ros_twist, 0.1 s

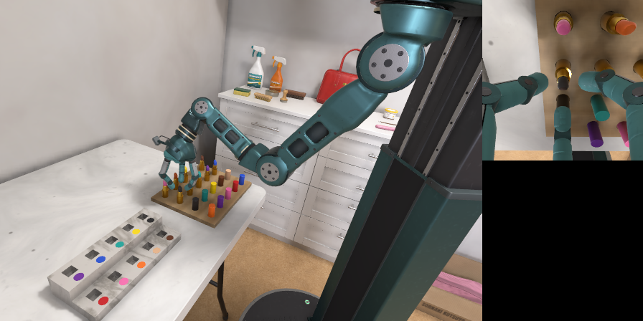R 483 -219 89, 0 0 -100, -88 -48 0, 36, tips 0 -25 153, 23 13 153, -23 13 153. Base. Camera 422 490 551, -15 -88 -46, -99 11 12

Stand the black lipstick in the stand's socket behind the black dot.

twist: {linear: {x: 0.002, y: 0.002, z: -0.085}, angular: {x: 0.00, y: 0.00, z: 0.00}}
gripper: {position: 0.026}
thumb: {thumb_x: 0.000, thumb_y: 0.019, thumb_z: 0.000}
index: {index_x: -0.016, index_y: -0.012, index_z: 0.003}
middle: {middle_x: 0.016, middle_y: -0.012, middle_z: 0.003}
cmd_vel: {linear: {x: 0.000, y: 0.000}, angular: {z: 0.00}}
